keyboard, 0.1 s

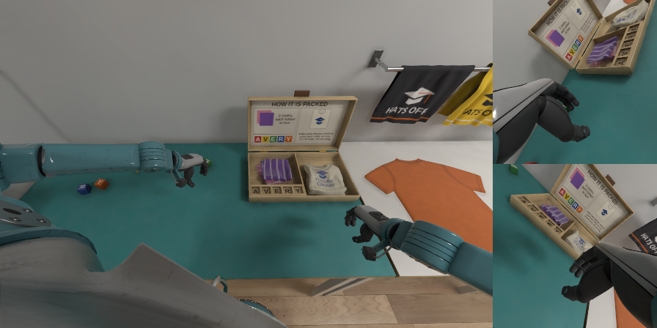R 315 539 216, 0 100 0, 2 0 100, 31, tips 15 24 124, 21 70 125, 4 70 126. L -174 535 406, 0 100 0, -50 0 -87, 46, tips 15 -16 124, 21 -77 125, 4 -78 125. Base. Head 26 48. Camera 1437, 0 75 66, 100 0 0

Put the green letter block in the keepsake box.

B -3 9 -0.5
